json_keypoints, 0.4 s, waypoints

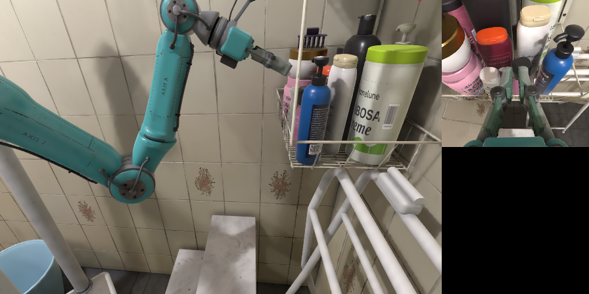R 887 -297 1158, 64 -60 -47, -68 -73 0, 8. Camera 470 -627 1259, 51 71 -49, 79 -61 -6
{"arm": {"points": [809.9, -224.7, 1215.3, 896.5, -286.9, 1158.5, 877.6, -307.0, 1158.5]}}

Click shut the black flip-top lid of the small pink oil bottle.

{"arm": {"points": [787.3, -166.5, 1221.4, 897.2, -208.9, 1168.6, 829.7, -276.4, 1168.7]}}
